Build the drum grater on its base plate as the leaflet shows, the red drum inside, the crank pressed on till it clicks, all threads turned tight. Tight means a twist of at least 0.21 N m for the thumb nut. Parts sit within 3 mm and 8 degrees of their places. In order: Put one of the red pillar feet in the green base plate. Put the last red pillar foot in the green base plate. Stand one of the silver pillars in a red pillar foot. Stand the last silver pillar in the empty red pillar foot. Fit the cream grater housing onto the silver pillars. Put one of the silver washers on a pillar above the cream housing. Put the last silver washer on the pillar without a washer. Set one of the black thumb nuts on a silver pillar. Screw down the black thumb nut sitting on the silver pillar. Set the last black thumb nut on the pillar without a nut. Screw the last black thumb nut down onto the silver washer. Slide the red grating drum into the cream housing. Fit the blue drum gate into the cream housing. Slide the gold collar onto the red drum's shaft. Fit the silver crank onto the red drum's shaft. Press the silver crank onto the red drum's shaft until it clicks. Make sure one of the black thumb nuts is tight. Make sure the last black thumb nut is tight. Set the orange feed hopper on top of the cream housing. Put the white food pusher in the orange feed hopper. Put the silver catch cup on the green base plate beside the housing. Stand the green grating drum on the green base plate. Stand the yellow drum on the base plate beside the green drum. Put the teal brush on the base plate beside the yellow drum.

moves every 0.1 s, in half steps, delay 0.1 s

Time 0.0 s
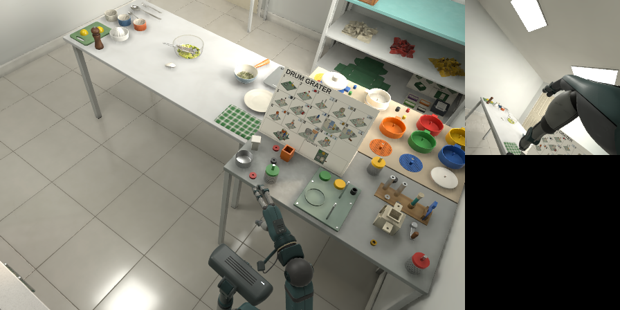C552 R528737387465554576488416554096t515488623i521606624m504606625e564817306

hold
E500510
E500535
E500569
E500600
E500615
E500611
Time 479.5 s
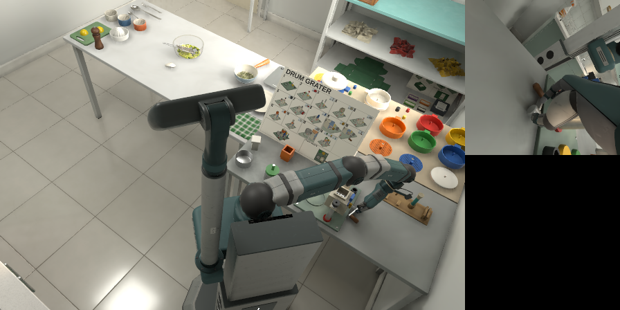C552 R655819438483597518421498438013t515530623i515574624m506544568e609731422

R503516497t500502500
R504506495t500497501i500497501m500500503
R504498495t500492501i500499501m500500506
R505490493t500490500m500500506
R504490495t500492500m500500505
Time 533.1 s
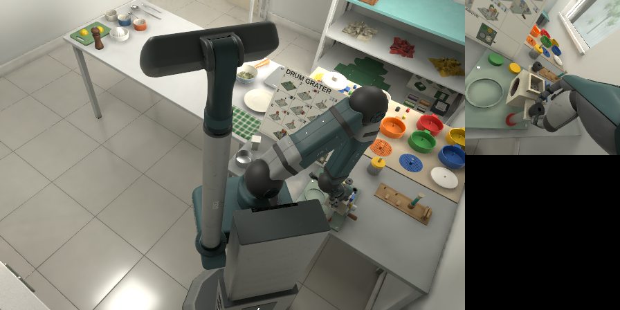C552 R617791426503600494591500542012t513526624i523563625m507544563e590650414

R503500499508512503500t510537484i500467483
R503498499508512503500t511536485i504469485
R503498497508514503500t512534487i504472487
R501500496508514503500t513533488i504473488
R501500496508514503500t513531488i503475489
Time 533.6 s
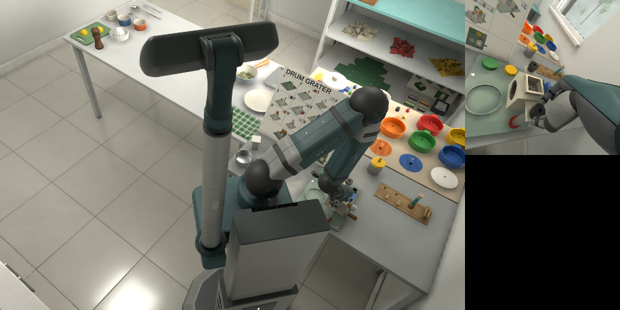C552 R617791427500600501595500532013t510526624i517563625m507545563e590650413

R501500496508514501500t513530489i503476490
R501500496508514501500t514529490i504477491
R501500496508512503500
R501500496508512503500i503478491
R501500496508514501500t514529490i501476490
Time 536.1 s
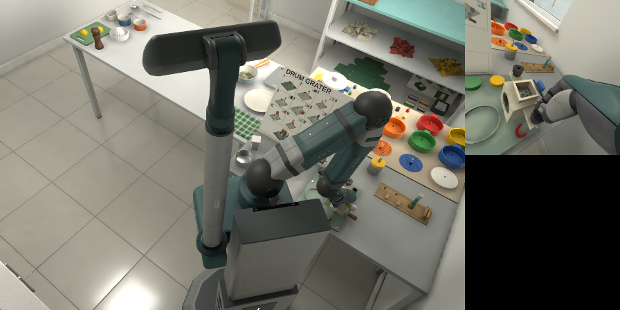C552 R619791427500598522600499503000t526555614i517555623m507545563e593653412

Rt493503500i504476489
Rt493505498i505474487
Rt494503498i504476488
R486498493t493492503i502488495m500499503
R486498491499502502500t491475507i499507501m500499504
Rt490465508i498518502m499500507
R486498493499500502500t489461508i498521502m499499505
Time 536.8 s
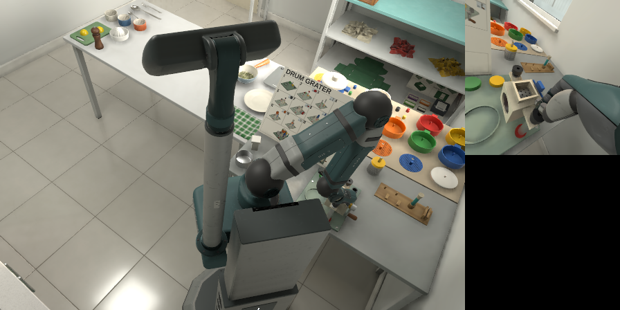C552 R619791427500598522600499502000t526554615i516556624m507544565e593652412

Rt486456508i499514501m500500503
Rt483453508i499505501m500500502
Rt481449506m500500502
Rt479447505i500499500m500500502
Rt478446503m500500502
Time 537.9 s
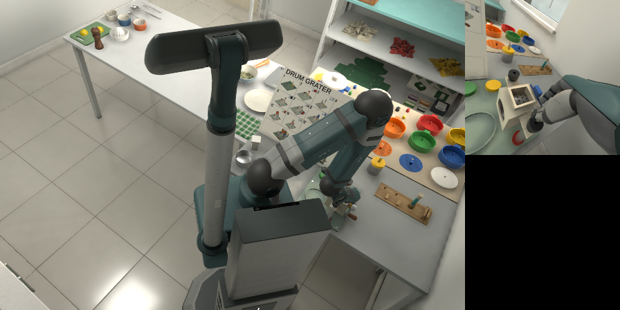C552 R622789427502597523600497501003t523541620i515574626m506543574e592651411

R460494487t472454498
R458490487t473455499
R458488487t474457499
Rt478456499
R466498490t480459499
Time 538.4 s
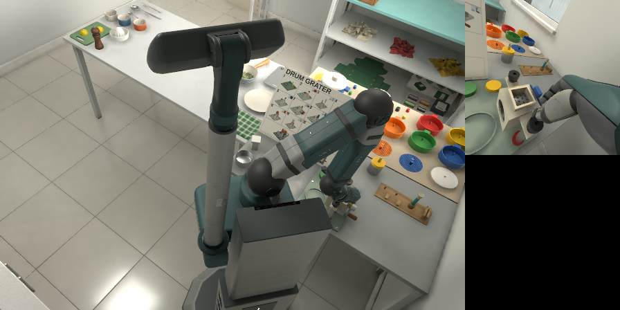C552 R621788427502597523600498501004t518539621i515574626m506543574e590649411

R495506502t499493499
Rt512515503
Rt515519503
Rt511515501
hold
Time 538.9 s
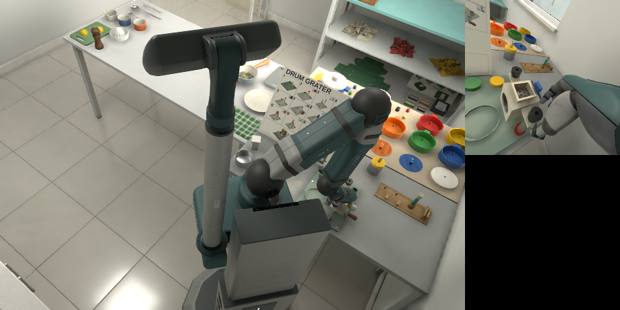C552 R617788426500598522600500502031t510513624i515574626m506543574e590649411

hold
R504502501t501501500
hold
hold
R499500502
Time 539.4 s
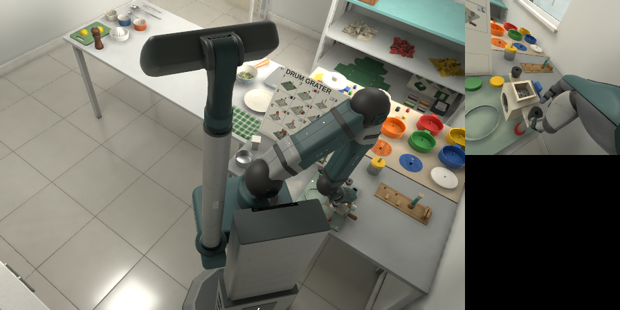C552 R617788426500598522600500502023t515520624i515574626m506543574e590649411

hold
Rt500501500i500499500
R500500500496494499500
R499500502491486497500
R501500504483474494500t500501500i500499500
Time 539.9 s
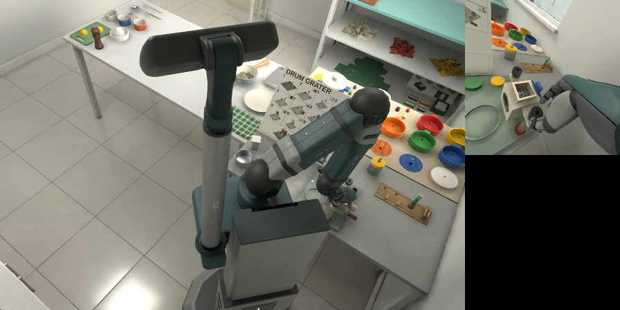C552 R617788426500598521600500504022t515521624i515574626m506543574e590649411

R499498504476466491500
R499498504472460490500
R498500506471458492500
R497500508470456489500
R497500508470456489500
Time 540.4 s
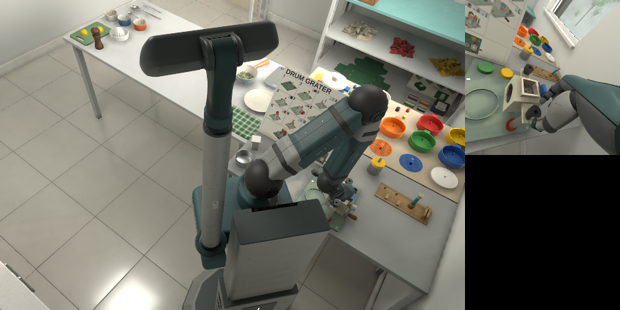C552 R617788426504600500594497534021t515521624i515573626m506543574e589648413

R496500505474460490500
R499500504477468492500
R499510504487478495500
R499522502494490498500t500502500i500494500
R500520500t500510500i500492500
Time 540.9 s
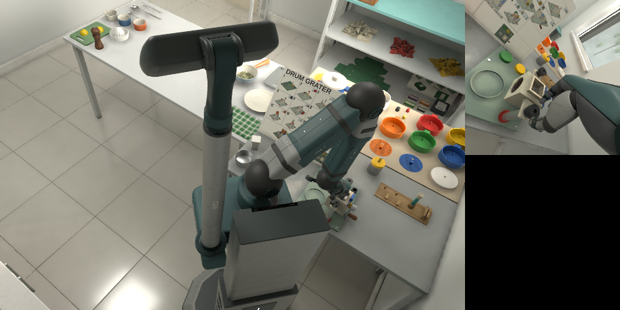C552 R617788427515597482578500562021t515521624i515573626m506543574e588648415

R500510500i500491500
Rt501505499i501493498
Rt502516495i502484494m500500497
R502500501500500500500t502516495i503483494
Rt503523493i504480493m500500497
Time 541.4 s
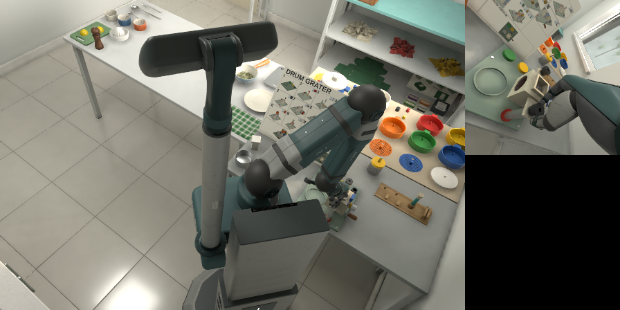C552 R617791427515597481578500563014t514525624i515564625m506544574e590651416

R499500502t504534487i506470486m500500497
Rt504535486i506468484m500500497
R501498503504504501500t505537485i506465483m500500497
R501498503507512505500t505537484i507466483m500500497
R502498501511516506500t505536485m500500497
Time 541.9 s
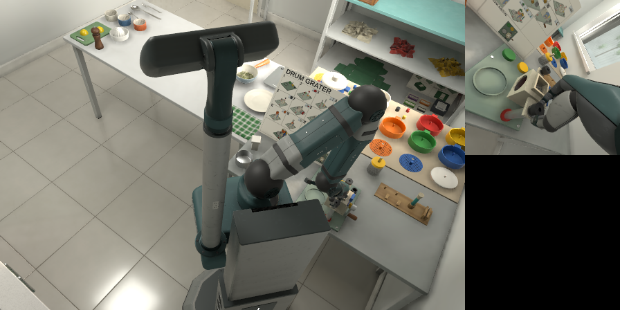C552 R617791426515597482578500562012t514526624i515562625m507544569e590651416

R502498501512520509500t506534487i506470486m500500497
R502498501512522509500t506530489i505473488m500500497
R503498499512522507500t507528491i505476490m500500497
R503498499512520507500t508525492i504478492m500501498
R500500500511518506500
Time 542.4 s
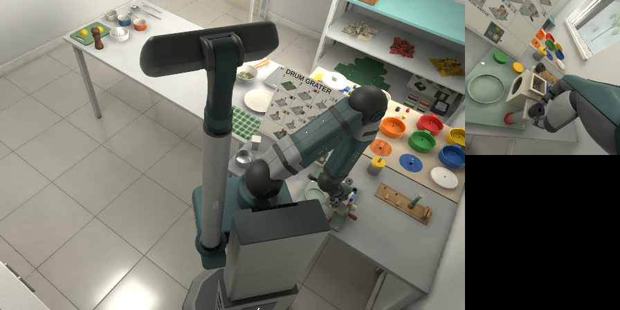C552 R617791426506599490587500549012t511526624i518562625m507544564e590650414

R499500502509516503500t509529490i497474489
R502500501509514503500t510529490i501474488
R503500499508514503500t512527491i502476490
R503498499508514503500t513524493i501479492
R501498498508514503500t514523494i501481493
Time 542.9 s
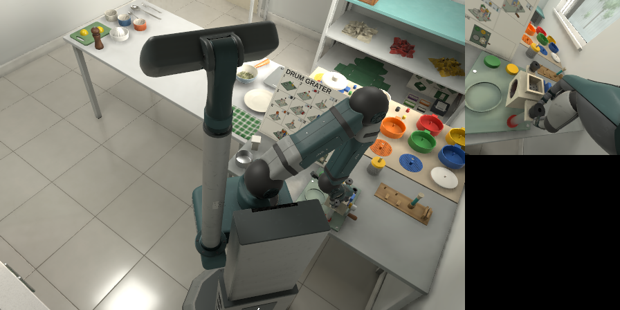C552 R617791426501600498593500536012t509526624i518562625m507545563e590650414

R500500500508514503500t514524493i499479492
R501500498508514503500t515523493i502482493
R501500496508514503500t514522494i502484494
R501500496508514501500t512521494i502484495
R501500496508514501500t511523493i502483494
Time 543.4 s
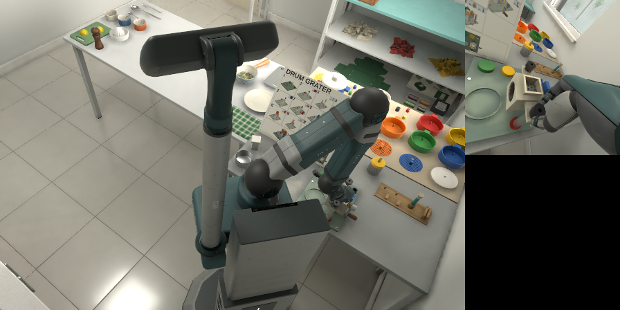C552 R617791426499600505597500526013t513525624i515563625m507545563e591650413

R501500496508514501500t511525492i503481493
R502500494508514503500
R502500494508514503500t512526492i503480493
R502500494508514501500i503479492
R502500494508514501500
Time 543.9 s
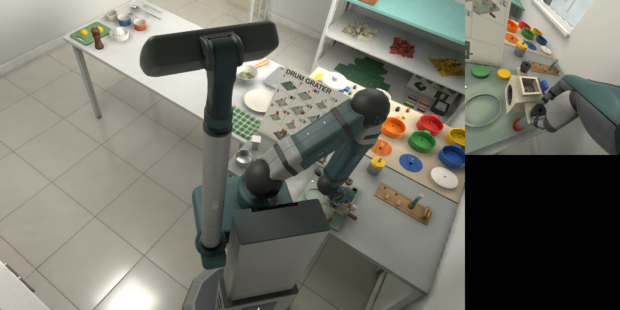C552 R617791427498599512599500516013t512525624i515563625m507545563e591651413

R502500494508514501500
R502500494508512501500t514525492i503480493
R503500492506512500500
R503500492506512500500
R501500492506510500500
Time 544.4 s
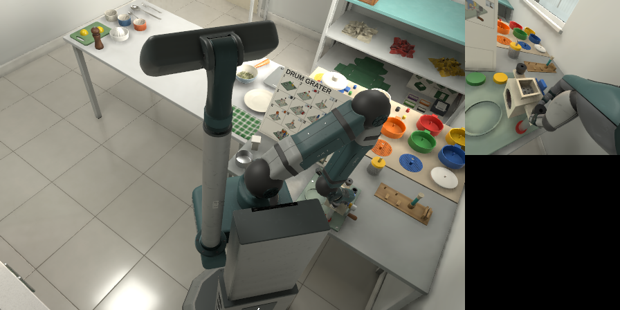C552 R617791427499598519600500506012t519526624i515562625m507545563e592652412

R501500492504508501500t505525492
hold
Rt499521493
R499498491500502500500t497518494i503483493
hold
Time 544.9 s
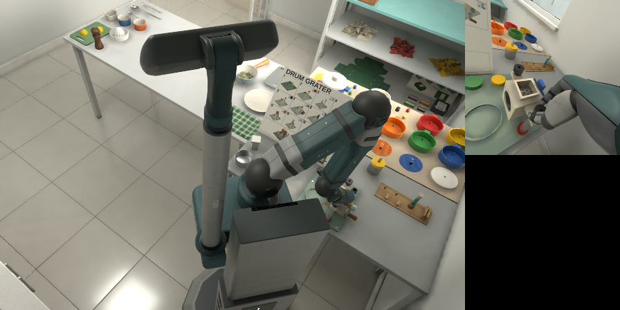C552 R617791427500597522600500502009t524529624i515561625m507545563e593653412

Rt496517495i503484494
R499500497500500500500t496518494i503483494
hold
Rt495518494
hold
hold
R501500498500500500500
Rt494518494i502482493
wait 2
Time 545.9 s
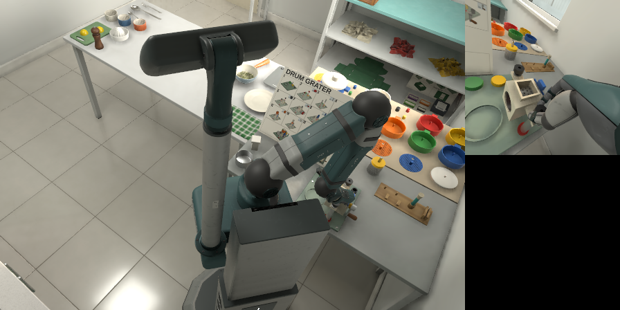C552 R617791427500597523600499502009t522529624i516561625m507545563e593653413

R500498494t496511497i501489497
R500496489t500502500i501498500
R500496489t500499500i500502500
R501494492499500502500t499497500i500503500
R499490496t497494500i500508500m500500502
R499486497t493494500i500509500m500499506
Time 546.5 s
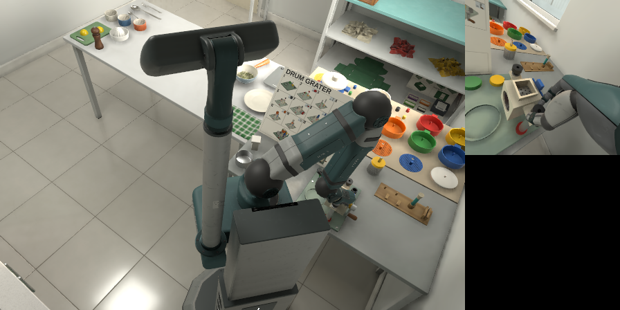C552 R617790426500597522600500501015t524524624i516564625m507545563e593652412

R498486499500500500500t491495500m500500506
R500490500t493499500i499504500m500500506
R500494500t497501500i499501500m500500505
Rm499499505
hold
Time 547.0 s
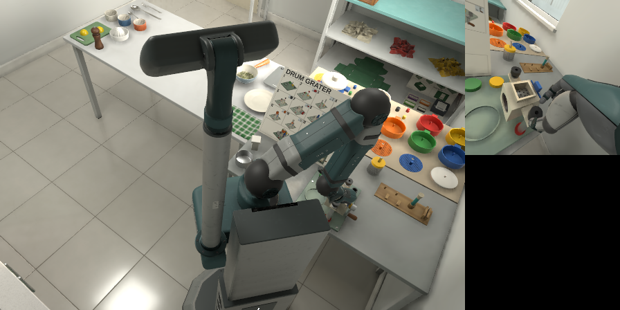C552 R617788426500597522600500501023t515520624i515573625m507544572e590649411

hold
hold
hold
R498498499
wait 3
R499500502494490500500t500503500i500497500
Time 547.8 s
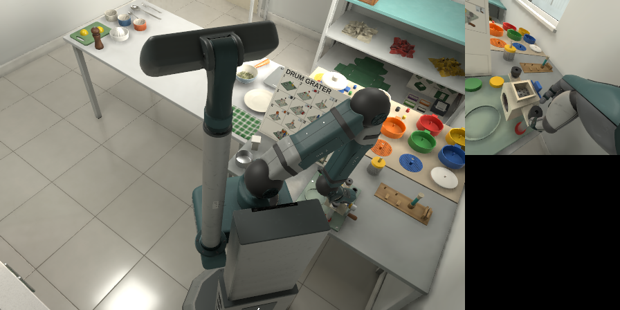C552 R617788426500597522600500501022t515521624i515573625m506543574e590649411

R501500503486480497500t500508499i500493499m500500498
R501500504478468496500t500503500i500497500m501500500
R500500506472460494500t500498500i500501500m500500501
R500498506472458494500
R498500506476464496500t500497500
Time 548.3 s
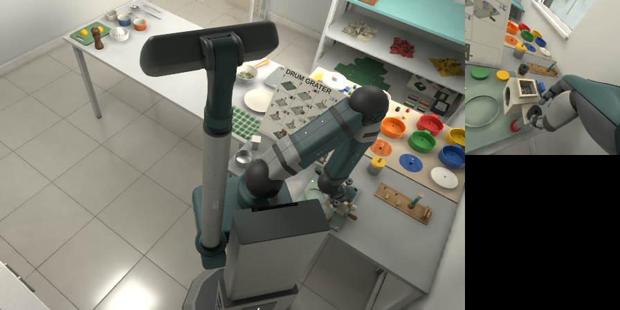C552 R617788426499600508598499522016t515525624i515569625m506543573e589648412

R499512504484478496500
R499522502494490498500t500505500i500496500
R500518500
R500508500500500500500i500496500
Rt500499500i500496500
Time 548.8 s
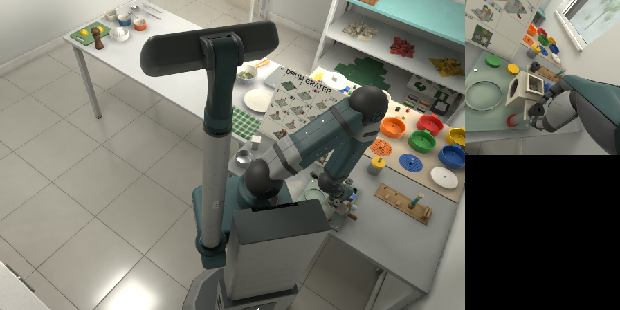C552 R617791426502600496592500539017t515524624i516569625m506543574e590650414

Ri500496500
Ri500496500
R500500500t500508498i500494498m500500499
Rt502523494i503481493m500500497
Rt504536487i505470486
